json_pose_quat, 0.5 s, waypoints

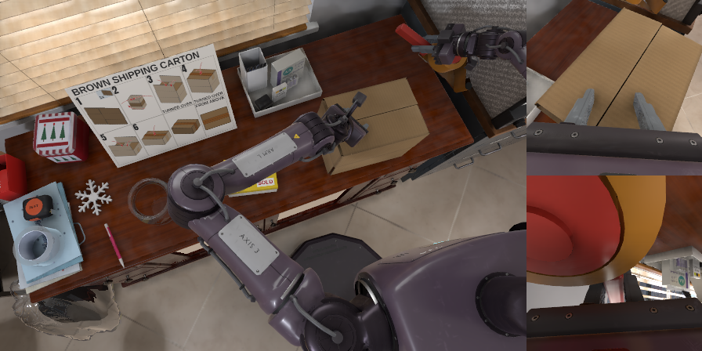R 713 -373 160, 63 46 -62, -69 70 -18, 22. L 504 -65 212, 33 -63 -70, -89 -46 0, 56. Base. Camera 189 297 1065, 26 -8 -96, -28 -96 0
{"right": {"position": [0.713, -0.373, 0.160], "rotation": [0.425, -0.377, 0.819, 0.083], "gripper": 0.022}, "left": {"position": [0.504, -0.065, 0.212], "rotation": [0.200, 0.787, -0.480, 0.333], "gripper": 0.056}, "base": [0.000, 0.000, 0.000]}

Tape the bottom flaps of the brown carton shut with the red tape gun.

{"right": {"position": [0.673, -0.368, 0.225], "rotation": [0.532, -0.329, 0.778, 0.057], "gripper": 0.000}, "left": {"position": [0.503, -0.065, 0.213], "rotation": [0.200, 0.787, -0.480, 0.332]}}
